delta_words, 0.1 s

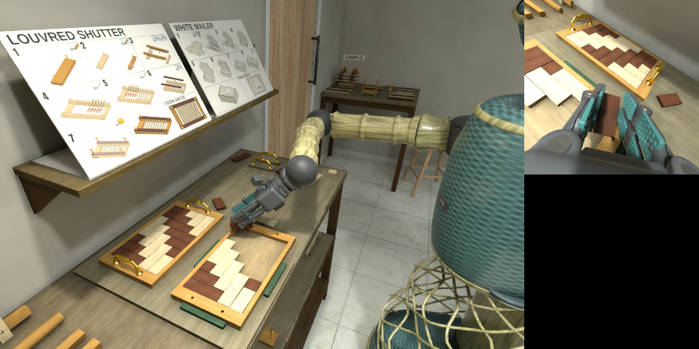R -61 546 757, -75 66 0, 1 0 100, 32. Camera 634, 0 47 88, 100 0 0

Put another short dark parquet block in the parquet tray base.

R right 13 near 51 cw 9 close 9
